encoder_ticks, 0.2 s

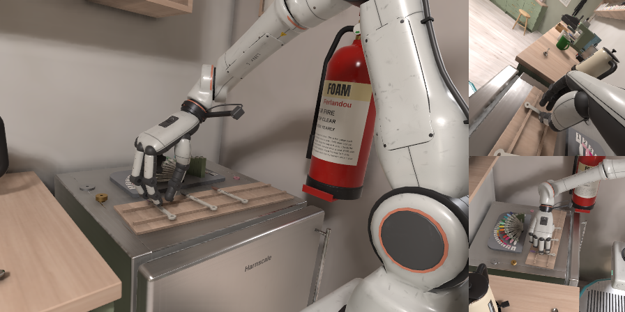R joints 1 18 104 19 79 -135, 548 125 53, -1 0 -100, -3 100 0, 13, tips 21 50 176, 34 84 178, 9 84 178, -14 57 94, -31 55 85. Torso joints 432. Base. Camera -49 430 321, 74 -63 -24, -62 -78 11
2060,2249,3233,2260,2949,514,13,21,50,176,34,84,178,9,84,178,-14,57,94,-31,55,85,432,0,0,2048

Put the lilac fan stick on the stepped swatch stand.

2059,2252,3238,2265,2941,511,13,21,49,176,34,84,178,9,84,178,-14,57,95,-30,56,85,432,0,0,2048
